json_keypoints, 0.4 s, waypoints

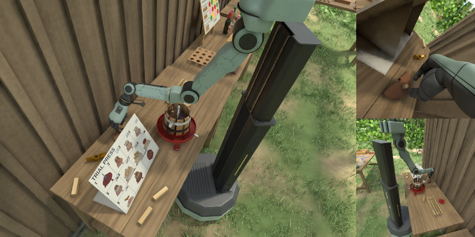R 664 -68 87, 16 -14 -98, 53 85 -4, 14, tips 19 33 149, 21 79 150, 8 52 89, -13 49 79. Base. Camera 458 794 1158, -12 -65 -75, -99 8 8
{"arm": {"points": [645.0, -51.9, 204.1, 654.9, -82.9, 87.4, 672.7, -54.1, 86.2], "thumb": [19.0, 32.9, 148.6], "index": [20.7, 79.4, 150.2], "middle": [7.6, 52.3, 89.3], "ring": [-13.5, 48.6, 79.3]}, "base": [0.0, 0.0, 0.000]}

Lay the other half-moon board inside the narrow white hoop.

{"arm": {"points": [644.7, -50.9, 160.3, 654.7, -82.1, 43.6, 672.6, -53.1, 42.4], "thumb": [19.2, 32.7, 148.6], "index": [20.5, 79.4, 150.2], "middle": [7.5, 52.2, 89.3], "ring": [-13.4, 48.9, 78.6]}}
